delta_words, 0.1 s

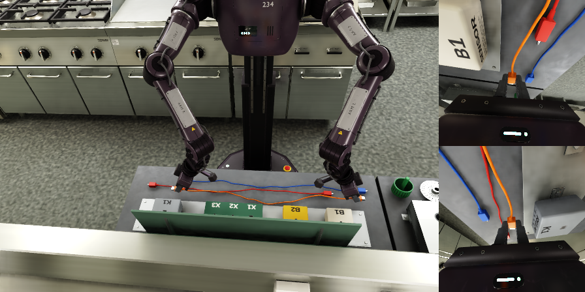R -235 1024 739, -47 88 4, -18 -5 -98, 17. L 417 1026 663, 47 88 -5, 5 4 100, 17. Base. Camera 1074, -6 73 68, 100 8 0

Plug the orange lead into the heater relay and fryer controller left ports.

R left 2 up 19 near 1 tipnear 5 cw 5 tipright 4 close 17 L left 28 up 19 away 2 tipnear 5 ccw 5 tipleft 5 close 17 B500500500
